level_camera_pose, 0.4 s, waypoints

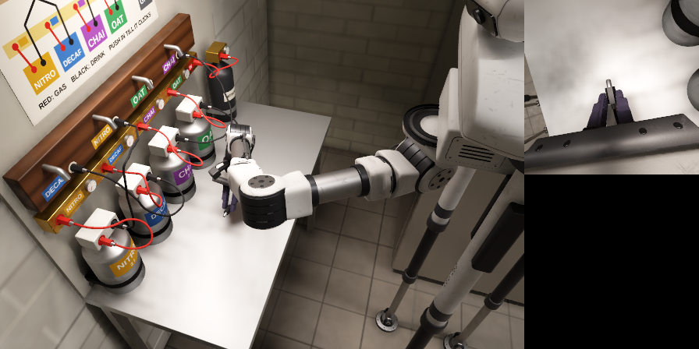R -133 917 742, -19 91 -37, -90 -1 43, 17. Base. Camera 987, -3 73 69, 100 4 0
R467729435481591463410499543017 B500500500

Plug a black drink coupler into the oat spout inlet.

R482695450468591475438500578000
